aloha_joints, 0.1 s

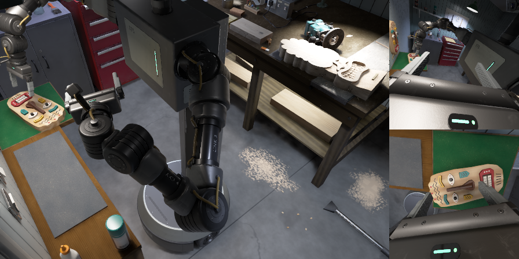R joints 98 72 -118 99 -55 -3 -83, 495 -513 177, 25 8 -96, 32 -95 0, 110. L joints 55 47 -21 126 -50 47 -83, 359 131 549, -35 -93 -7, -93 34 12, 110. Torso joints 816. Base. Camera 534 790 1056, -42 -53 -74, -79 61 0
[0.969, 0.813, -0.371, 2.201, -0.865, 0.814, -1.446, 1.00, 1.718, 1.254, -2.051, 1.730, -0.958, -0.047, -1.443, 1.00, 0.816, 0.000, 0.000, 0.000]

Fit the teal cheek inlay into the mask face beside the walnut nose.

[0.970, 0.813, -0.373, 2.199, -0.866, 0.814, -1.448, 1.00, 1.723, 1.316, -2.037, 1.807, -0.925, -0.078, -1.441, 1.00, 0.816, 0.000, 0.000, 0.000]
